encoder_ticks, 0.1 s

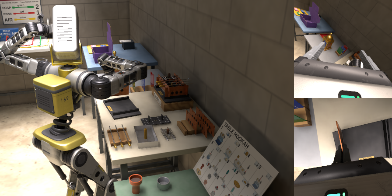R joints 90 2 -89 92 -109 103 119, 434 35 946, 32 -20 -93, -51 -86 0, 3. L joints 66 104 19 142 -73 83 71, 253 277 1300, 97 -4 -23, 3 -96 29, 110. Torso joints 376. Base. Camera -924 -1250 1705, 72 56 -41, 61 -79 -1
3074,2071,1040,3098,806,3216,3400,3,2805,3227,2264,3665,1212,2988,2860,110,376,0,0,2048

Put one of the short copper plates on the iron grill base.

3084,2060,1010,3084,820,3187,3415,0,2812,3217,2260,3671,1209,2995,2863,110,379,0,0,2048
